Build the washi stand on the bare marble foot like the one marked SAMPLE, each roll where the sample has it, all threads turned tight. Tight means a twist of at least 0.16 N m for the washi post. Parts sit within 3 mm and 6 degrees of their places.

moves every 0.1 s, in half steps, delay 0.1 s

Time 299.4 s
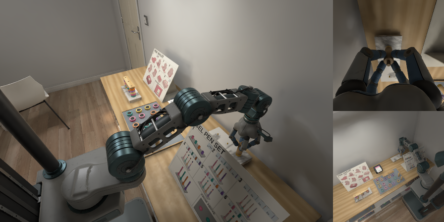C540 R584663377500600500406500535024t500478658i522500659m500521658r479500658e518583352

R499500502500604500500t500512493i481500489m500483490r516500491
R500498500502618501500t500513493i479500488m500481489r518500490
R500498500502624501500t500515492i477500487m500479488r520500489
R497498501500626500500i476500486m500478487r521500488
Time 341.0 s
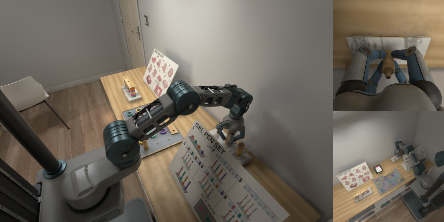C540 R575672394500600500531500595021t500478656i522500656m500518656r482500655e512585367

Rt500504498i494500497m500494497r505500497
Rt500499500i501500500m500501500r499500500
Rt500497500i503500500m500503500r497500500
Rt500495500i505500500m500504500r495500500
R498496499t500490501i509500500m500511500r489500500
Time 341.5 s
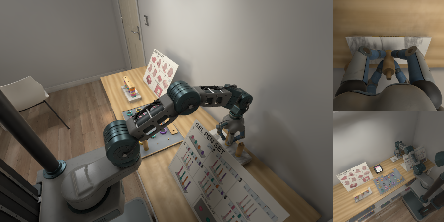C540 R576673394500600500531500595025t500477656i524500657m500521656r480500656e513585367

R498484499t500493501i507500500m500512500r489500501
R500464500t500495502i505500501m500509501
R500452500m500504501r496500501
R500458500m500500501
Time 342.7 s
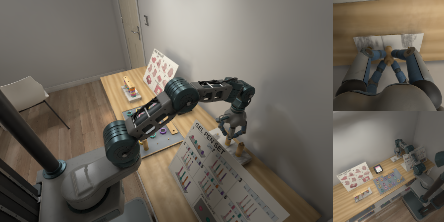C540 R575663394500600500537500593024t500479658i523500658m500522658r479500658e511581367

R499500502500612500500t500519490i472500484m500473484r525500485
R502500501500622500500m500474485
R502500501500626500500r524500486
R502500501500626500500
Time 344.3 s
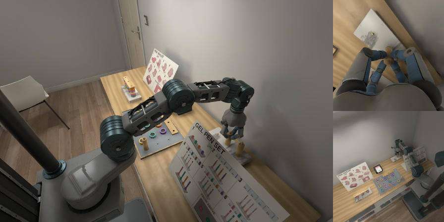C540 R575664395500600500548500412021t500481657i521500657m500521657r481500657e508585371

R503498499500424500500t500497500i503500500m500503500r497500500
R503498499498396499500t500495500i505500500m500505500r495500500
R503500499498380499500t500488500i512500500m500512500r488500500
R500500500500374500500t500487499i509500500m500509500
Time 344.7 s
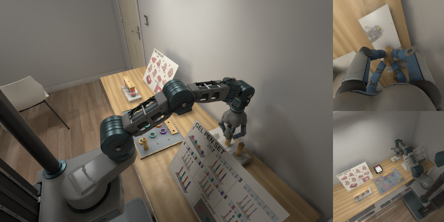C540 R575663394500600500582500443028t500477658i524500657m500524657r477500657e508585371

R498500499500374500500t500493500m500506500r493500500
R499500497500374500500t500499500i501500500
R500500500500374500500
R500500500500374500500
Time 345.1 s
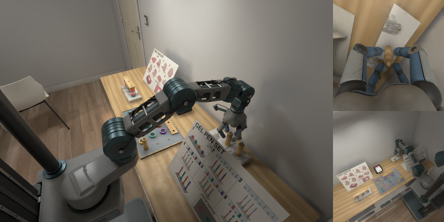C540 R575663394500600500596500529047t500466658i533500658m500533657r467500657e509583369

R500500500498376499500
R500500500498376499500
R500500500497374501500
R500500500499374502500
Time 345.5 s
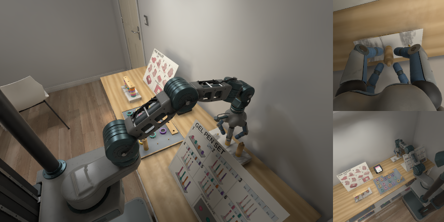C540 R575663394500600500538500593046t500467658i532500658m500533657r467500657e510581367

R500498500500376500500
R500498500500376500500
R500500500500374500500e500498496
R500502500500374500500
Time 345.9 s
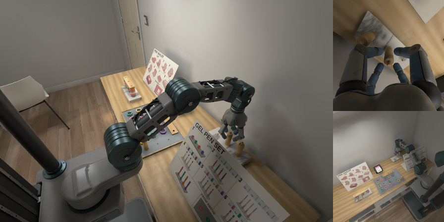C540 R575663394500600500451500587046t500467658i532500658m500533657r467500657e512581365

R499500502500376500500
R500498500500388500500
R501500498500406500500t500506500i494500500m500494500r505500500
R500500500500444500500t500512500i488500500m500488500r511500500
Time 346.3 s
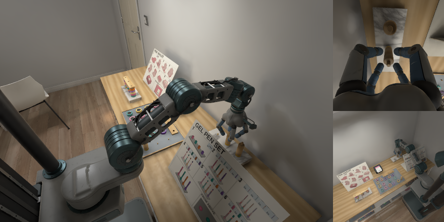C540 R575663394500600500402500519046t500467658i532500658m500533657r467500657e513581364

Rt500512500i488500500m500488500r511500500
R500500500501500498500i489500500m500489500r512500500
R500500500501512498500t500506500i494500500m500495500r505500500
R500500500500542500500t500504498i495500497m500495497r504500498
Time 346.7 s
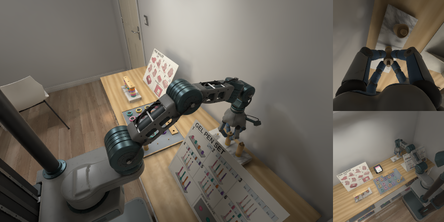C540 R575663394500600500400500495024t500479658i521500658m500522658r478500658e513580363

R500502500499576502500t500510494i485500491m500484491r514500492
R500502500500602500500t500516490i476500485m500475485r523500486
R500500500500616500500t500517491i475500485m500474485r525500486
R500498500500624500500i475500485m500474485r525500486
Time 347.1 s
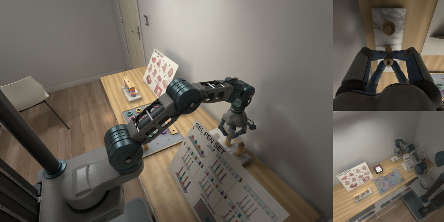C540 R575664394500600500409500541021t500480657i520500657m500521657r479500657e512580364

R500498500500626500500
R500498500500626500500
R502498501500626500500m500474485
R502498501500626500500
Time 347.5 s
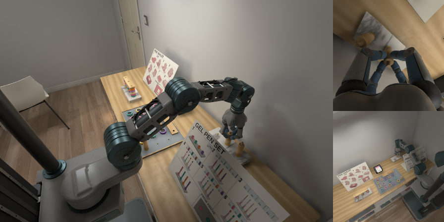C540 R575664394500600500463500593021t500481657i520500657m500521657r479500657e511581366

R502498501501626498500
R503498499501626498500e491506511
R503498499500626500500
R503498499500626500500
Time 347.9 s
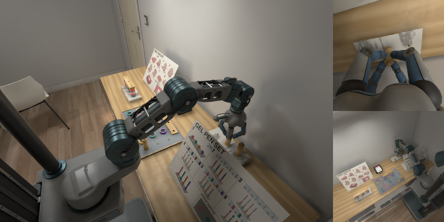C540 R575664394500600500559500580021t500481657i520500657m500521657r479500657e510581368

R503498499500626500500
R503498499501626498500
R503498499501626498500
R501498498500626500500
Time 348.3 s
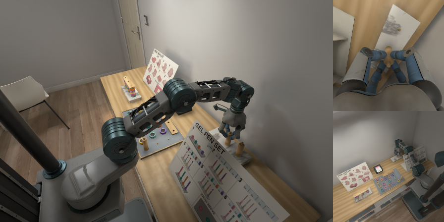C540 R575664395500600499600500504021t500481657i519500657m500521657r479500657e509583370

R502498497502622501500
R502498497501612498500e495512509
R502498497501594498500
R501498498500558500500
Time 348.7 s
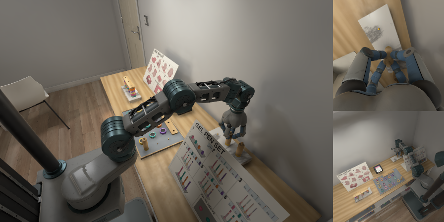C540 R575664395500600500568500427021t500481657i520500657m500521657r479500657e508585371

hold
R501498498500504500500
hold
hold
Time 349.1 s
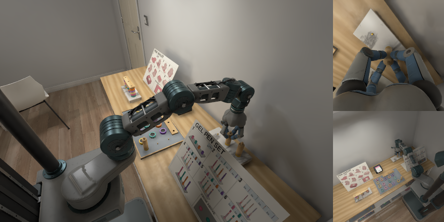C540 R575664395500600500547500412021t500481657i519500657m500521657r479500657e508586371

R501496498500496500500t500508496i487500493m500486493r513500493
R501496498500488500500t500501500i501500500m500501500r500500501
R502496497500460500500t500498500i502500500m500502500r498500500
R501496498500426500500t500496500i504500500m500504500r496500500
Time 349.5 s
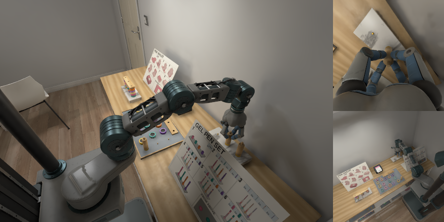C540 R575664395500600500553500415024t500479657i521500657m500522657r478500657e508586371

R501498498500396500500t500490500i511500500m500510500r490500500
R498500499500380500500t500489499r489500499
R498502499500374500500t500492500r493500500
R497500501500374500500t500497500
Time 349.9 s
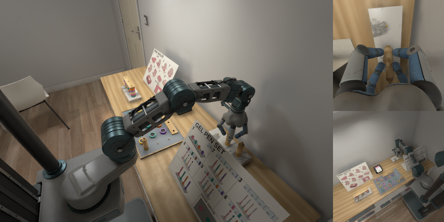C540 R575663394500600500596500473043t500469657i530500657m500530657r469500657e509584370

R500500500500374500500
R500500500500376500500
R500500500500376500500
R499500502498374499500e502498501
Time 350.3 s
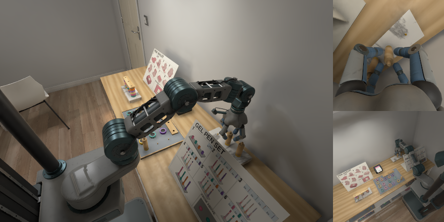C540 R575663394500600500587500549046t500467657i532500657m500532657r467500657e510582368

R500500500498374499500
R499500502500374500500
R501500498500376500500
R501500498500376500500
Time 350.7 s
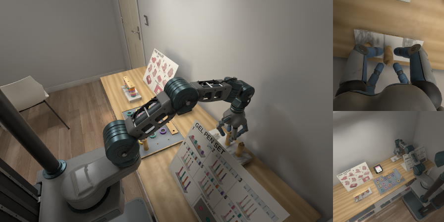C540 R575663394500600500505500600046t500467657i532500657m500532657r467500657e511581367

R499498502498374499500
R499498502498374499500
R500500500500374500500
R500500500500378500500
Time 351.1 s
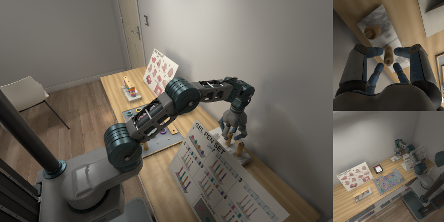C540 R575663394500600500433500574046t500467657i532500657m500532657r467500657e512580365

R501500498500388500500
R500500500500404500500t500505500i494500500m500494500r505500500
R500500500500442500500t500511500i488500500m500488500r511500500
Rt500511500i488500500m500488500r511500500
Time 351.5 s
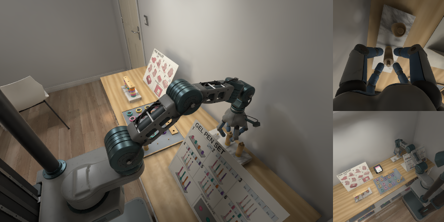C540 R575663394500600500400500498041t500470657i530500657m500530657r469500657e513581363

R500500500500502500500t500511500i489500500m500489500r512500500
R501500498500514500500t500503498i494500497m500494497r506500497
R500500500500542500500t500507495i486500492m500485492r513500493
R500502500500576500500t500512492i478500487m500477486r521500487
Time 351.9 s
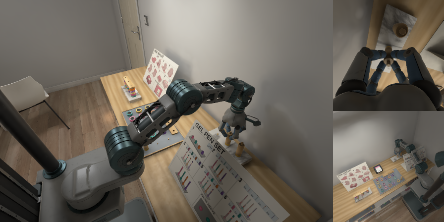C540 R575663394500600500400500501024t500479657i521500658m500522658r478500657e513581363

R500500500500602500500t500510495i482500491m500481490r518500491
R500498500500616500500t500511495i480500489m500479488r519500489
R500498500500624500500t500512494i478500488m500477487r522500488
R500498500500626500500t500513494i477500487m500476486r523500487
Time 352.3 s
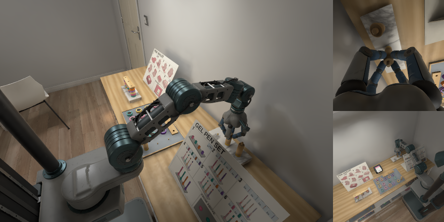C540 R575664394500600500427500568022t500480655i520500656m500521657r479500656e512581364

R501498498500626500500
R503498499500626500500e489506515
R503498499500626500500
R503498499500626500500
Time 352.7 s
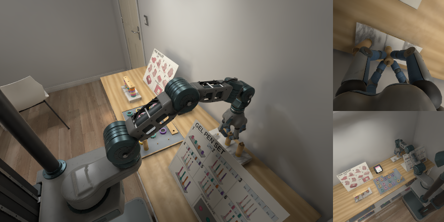C540 R575664394500600500508500600021t500480655i520500656m500520657r479500656e511581366

R501498498500626500500
R501498498500626500500
R501498498500626500500
R501498498500626500500
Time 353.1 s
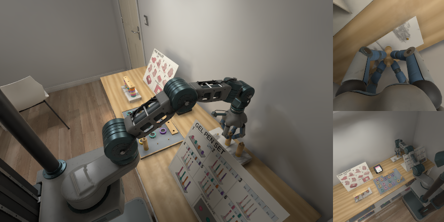C540 R575664395500600500583500556021t500480656i520500656m500520657r479500656e510582368

R501496498500626500500
R501496498500626500500
R501498498500626500500
R501496498500622500500e493512508
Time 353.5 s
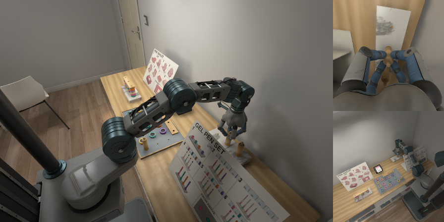C540 R575664395500600500596500471021t500480656i520500656m500520657r479500656e509584370

R501496498500612500500
R501496498501594498500
R501496498501558498500
hold
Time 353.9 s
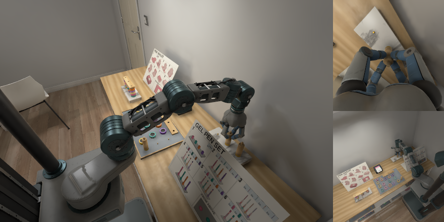C540 R575664395500600500551500414021t500480656i520500656m500520657r479500656e508586371

hold
hold
R501496498500496500500t500507497i488500494m500487494r512500494
R501496498500488500500t500500499i499500500m500499500r499500500
R501496498500458500500t500498500i502500500m500502500r498500500
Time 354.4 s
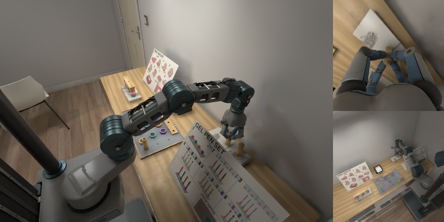C540 R575664395500600500548500412022t500480656i520500656m500520657r479500656e508586371

R501496498500424500500t500496500i504500500m500504500r496500500
R498498499500396500500t500492501i510500500m500510500r492500500
R498500499500382500500t500490501i510500500m500510500r491500500
R499500502498376499500t500493501
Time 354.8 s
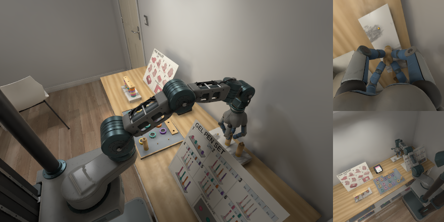C540 R575663394500600500576500435028t500476656i523500657m500523657r476500656e509584370

R500500500498374499500r497500501
R499502502499374502500i502500501r499500501e504502498
R500500500499376502500
R499500502500374500500
